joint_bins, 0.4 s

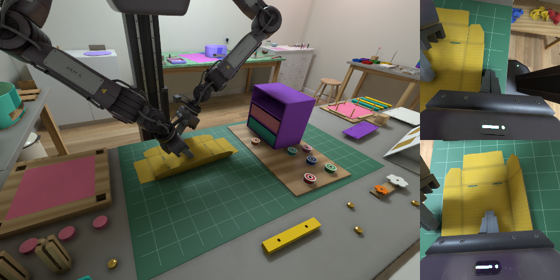R joints 28 30 -73 77 -38 -11 18, 370 3 17, 1 58 -82, 100 -2 0, 0. L joints 43 37 -115 97 -10 -14 34, 236 0 17, 0 -58 -82, -100 1 0, 0. Torso joints 917. Base. Camera 871 -225 455, -70 44 -56, 50 87 5

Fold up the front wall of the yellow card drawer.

128 128 128 128 128 128 128 1 134 130 133 131 119 130 132 12 128 128 128 128
